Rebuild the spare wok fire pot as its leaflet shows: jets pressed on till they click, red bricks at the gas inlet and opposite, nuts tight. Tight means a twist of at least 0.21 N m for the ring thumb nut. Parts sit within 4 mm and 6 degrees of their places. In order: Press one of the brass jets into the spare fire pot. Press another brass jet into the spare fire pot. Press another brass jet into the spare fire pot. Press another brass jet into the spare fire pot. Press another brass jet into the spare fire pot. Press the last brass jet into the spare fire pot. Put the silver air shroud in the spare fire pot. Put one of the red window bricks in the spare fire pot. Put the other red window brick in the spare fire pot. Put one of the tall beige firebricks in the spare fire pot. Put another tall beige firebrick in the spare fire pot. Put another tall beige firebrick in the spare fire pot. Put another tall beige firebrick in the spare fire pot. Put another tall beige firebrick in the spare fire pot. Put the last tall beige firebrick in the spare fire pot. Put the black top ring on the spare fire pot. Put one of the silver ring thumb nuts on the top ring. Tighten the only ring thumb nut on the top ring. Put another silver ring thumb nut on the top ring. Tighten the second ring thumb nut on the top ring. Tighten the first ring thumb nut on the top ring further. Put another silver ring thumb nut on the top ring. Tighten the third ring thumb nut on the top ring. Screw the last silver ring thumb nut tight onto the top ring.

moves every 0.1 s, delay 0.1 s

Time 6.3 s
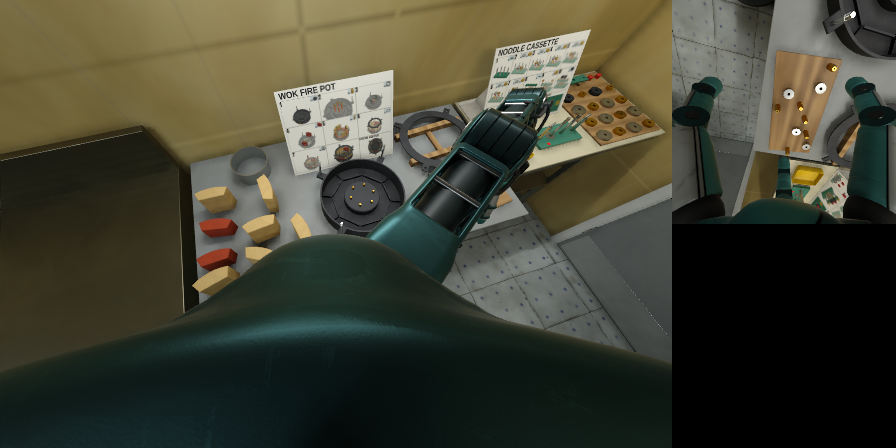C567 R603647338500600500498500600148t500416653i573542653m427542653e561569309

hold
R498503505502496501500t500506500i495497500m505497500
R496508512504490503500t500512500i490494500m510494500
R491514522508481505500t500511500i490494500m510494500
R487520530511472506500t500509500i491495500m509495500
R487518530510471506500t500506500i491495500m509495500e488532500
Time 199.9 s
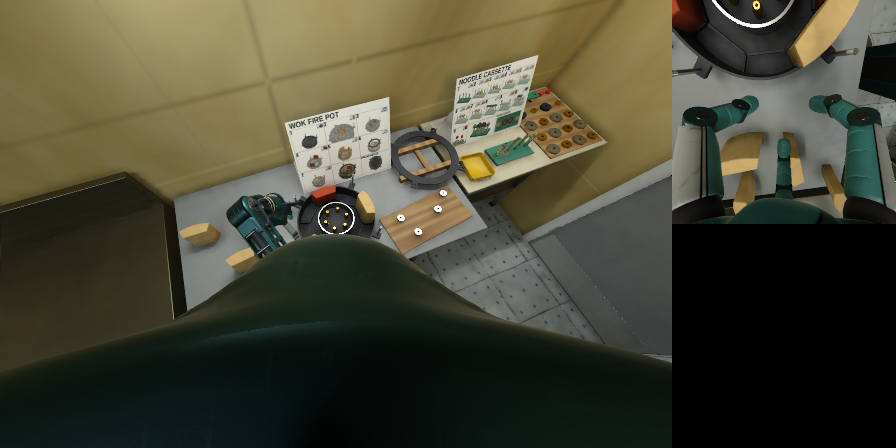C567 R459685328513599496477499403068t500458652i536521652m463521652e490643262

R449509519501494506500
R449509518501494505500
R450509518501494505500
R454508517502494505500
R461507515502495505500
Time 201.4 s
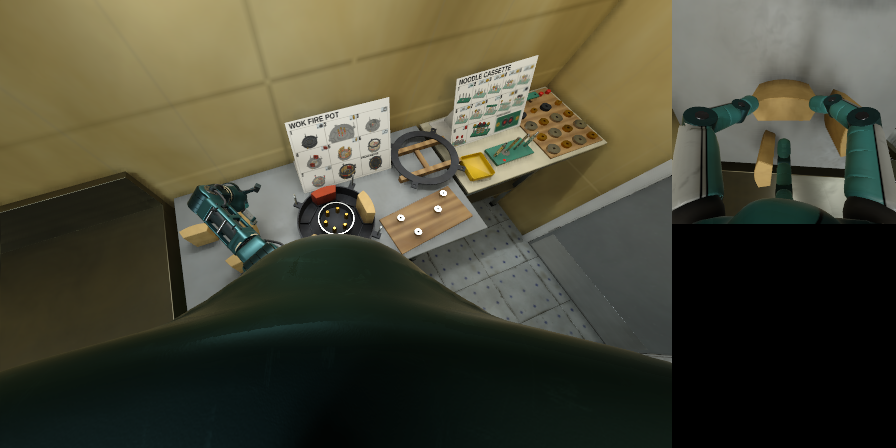C567 R421692342500600500494500400068t500458652i536521652m463521652e468630279

R501504500
R501509501
R501516501
R500520501
R500523500
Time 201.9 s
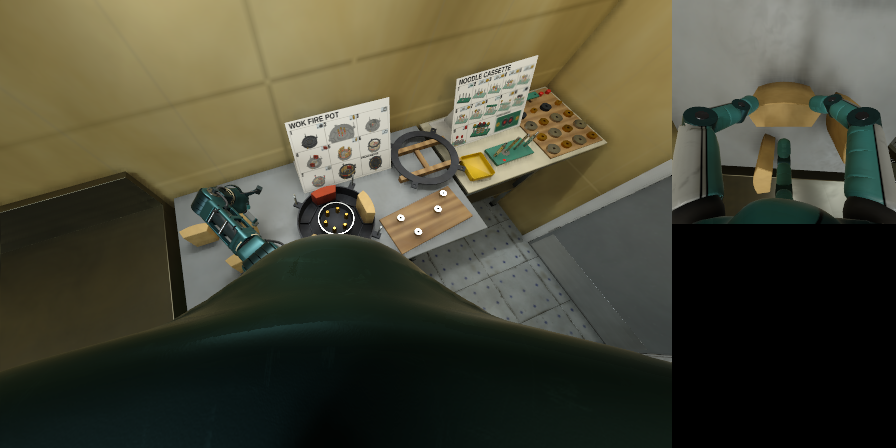C567 R421697342500600500494500400068t500458652i536521652m463521652e468629280

R500521500
R501516500
R500509500
R500504500500500501500
hold
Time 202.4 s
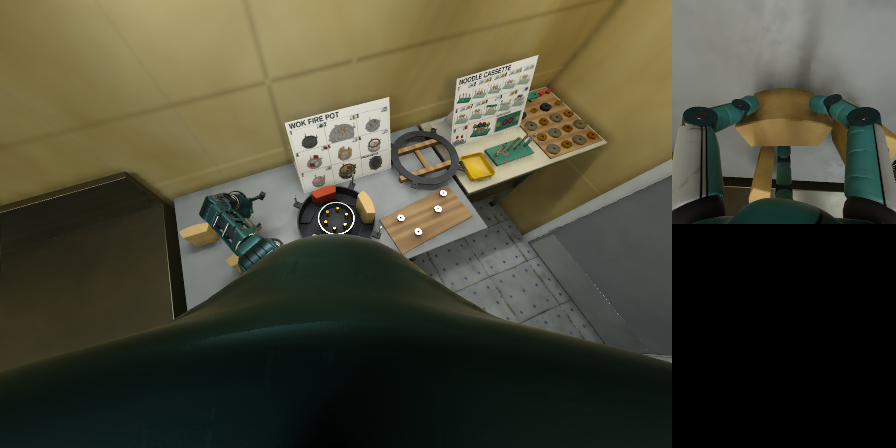C567 R421705342500600500494500400068t500458652i536521652m463521652e466627281

hold
Rt500503500i498499500m502499500
Rt500508500i493496500m507496500
Rt500512500i490494500m510494500
Rt500512500i490494500m510494500
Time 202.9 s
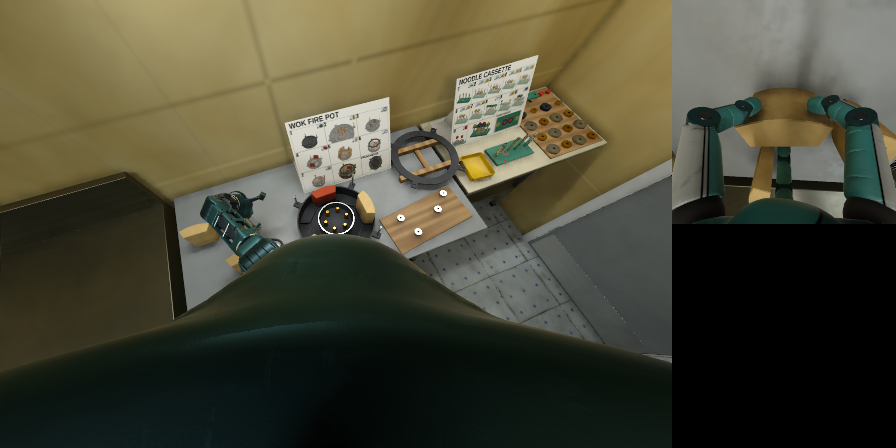C567 R421705342499600500494500400058t500463653i533519652m467519652e466627281

Rt500503499i497498499m503498499
Rt500512495i484491493m517490493
Rt500523489i471483483m531482483
Rt500528486i465480478m537478477
Rt500524488i469483481m539478476
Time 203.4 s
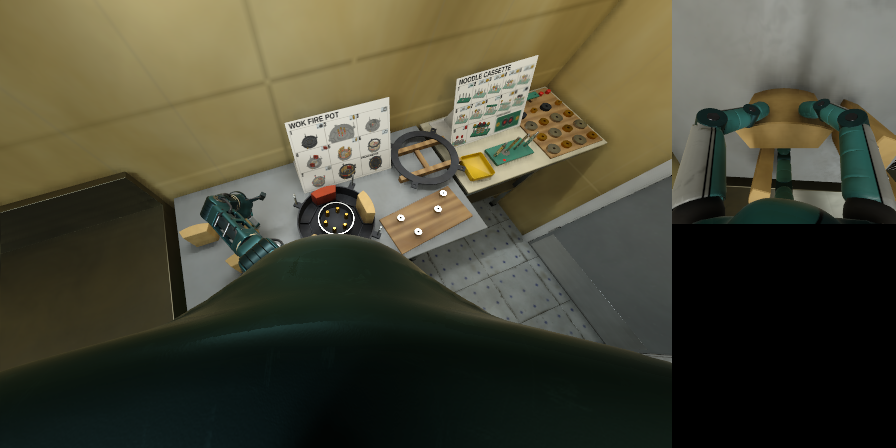C567 R421706342499600500494500400045t500471651i525514651m470517652e466628281

R501499501t500520491i472485484m538478478
Ri473486484m539477477
R502499501i473487484
R502499501t500517491i473488484
R502499501i473488485
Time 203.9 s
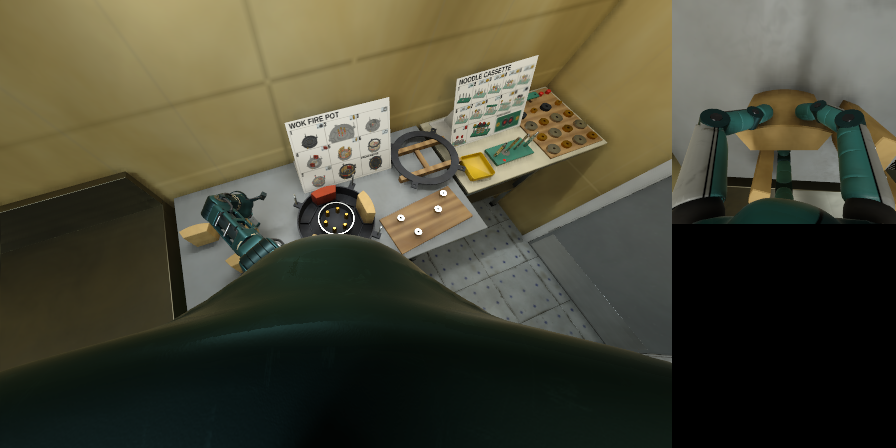C567 R422706342499600500494500400040t500476649i521512649m468519652e467628281

R501498501t500517492i473489485
R501494501i473490485
R501487501t499517492i473490485
R504478500500501500500t499517492i472491484m540477476
R509471499500502500500t499516492i472491484
